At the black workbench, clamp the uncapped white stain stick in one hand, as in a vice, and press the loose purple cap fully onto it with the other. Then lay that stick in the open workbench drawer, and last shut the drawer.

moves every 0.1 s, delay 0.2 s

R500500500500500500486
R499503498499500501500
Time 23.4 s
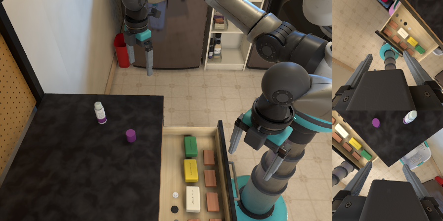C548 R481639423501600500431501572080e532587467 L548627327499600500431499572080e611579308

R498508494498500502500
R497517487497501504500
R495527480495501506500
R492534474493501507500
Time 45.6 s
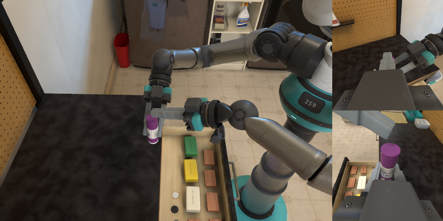C548 R493656367488552416401499514031e539655463 L494631368411533532535500594000e598617308

R514523512518499499500 L541489484501500501540
R515523513518499500500 L538489486500500501540
R515522514518499500500 L533490488500501500540
R515522514518499499500 L523493492500501500540
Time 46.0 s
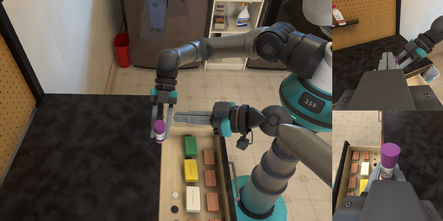C548 R498665371490571430401497512031e537649467 L510627361411531532534500594006e610618298

R514522513518499500500 L513496495500500500540
R514522514518499500500 L506498498500500500532
R514521515518499499500
R514521515518499499500 L500500500
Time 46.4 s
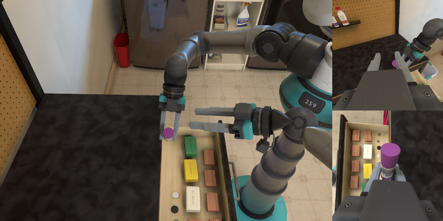C548 R505675377491587452401494509031e533642467 L519624358411531533534500594042e620616293

R513521514518499499500
R512521514518499499500
R510520514518498500500
R506519513518498500500
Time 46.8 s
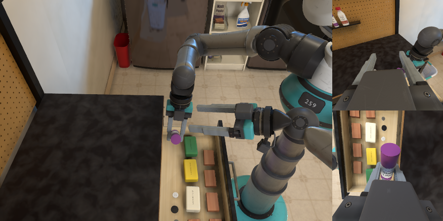C548 R511685384492597478400493505031e530642463 L519624358411531533535500594060e620616293

R503518512518498500500e491504479
R501517513519498500500e489497480
R500517513518498500500e490497480
R500517512518498499500e491498479
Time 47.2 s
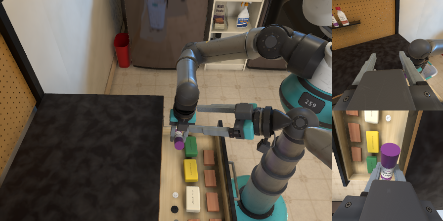C548 R513693390492600505400492500031e527646454 L519624358411531533535500594060e620616293

R501517512518498499500e493500480
R500518512517498500500e495501480
R500520512516498500500e496502481
R499526509512498500500e497502483
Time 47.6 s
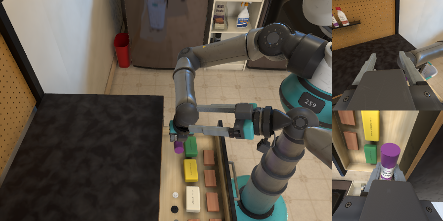C548 R513701395492594532400494495031e523645445 L519624358411531533535500594060e620615293

R497533506508499500500e498502485
R496539503504499500500e500505487
R497542501502499500500
R497537500
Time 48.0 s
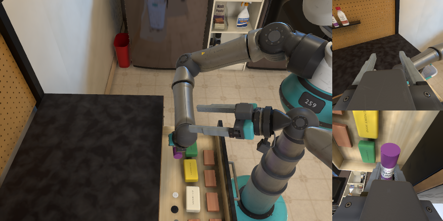C548 R512714399492587548400495492031e521646437 L519624358411531533535500594060e620616293

R498531501
R499522500
R500515500
R500508500
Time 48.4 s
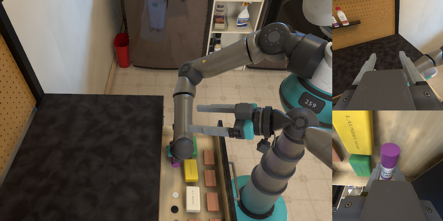C548 R511729399491587549401495491031e524651432 L519624358411531533535500594060e620616293

R500504500500500500511
R500502500
hold
hold
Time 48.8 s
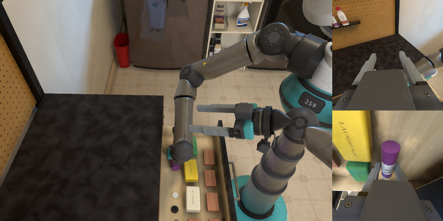C548 R511733399491587549401495491041e525653431 L519624358411531533535500594060e620616293

hold
hold
R500499500
R500494500
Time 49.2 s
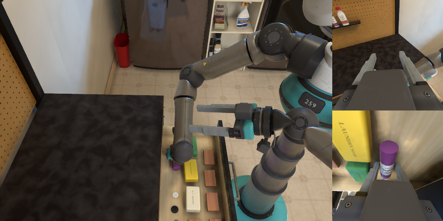C548 R511733399491587549401495491042e525653431 L519624358411531533535500594060e620616293

R500487499
R500476499
R500466500
R501457500499501500500e491480510
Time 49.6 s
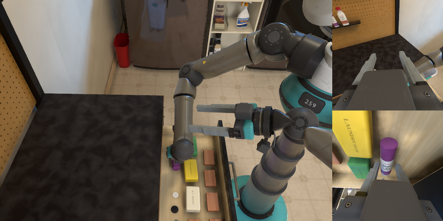C548 R511729399491587549401495491042e524652432 L519624358411531533535500594060e620616293

R502453498e488473507
R508457494498501501500e488473503
R516468489496503503460e491479499
R526479482493505505460e492481493
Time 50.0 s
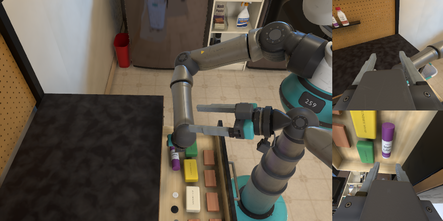C548 R512710398491588547401494492042e520643436 L519624358411531533535500594060e620615293

R534489476491506506460e494487487
R540496472490507506500e497497482
R542500471489508507500e499501476
R543500470488508507500e500501470
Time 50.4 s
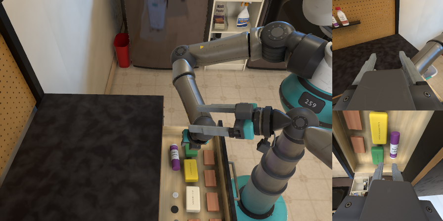C548 R525702390487592538401486500018e516635433 L519624358411531533535500594060e620616293

R543500470488508507500e501500465
R544500470488508507500e504500458
R544500469487508507500e507498453
R544499469487508507500e512496447
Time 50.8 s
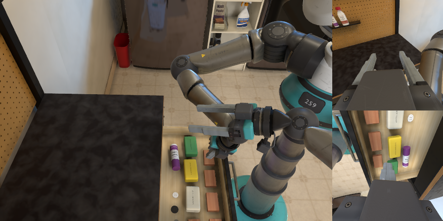C548 R544702377480595523404476515000e516635420 L519624358411531533535500594060e620616293

R543499470488508507500e517492443
R539503473489508506500e522496448
R533509476490507505500e525500456
R522520483493505504500e522504469
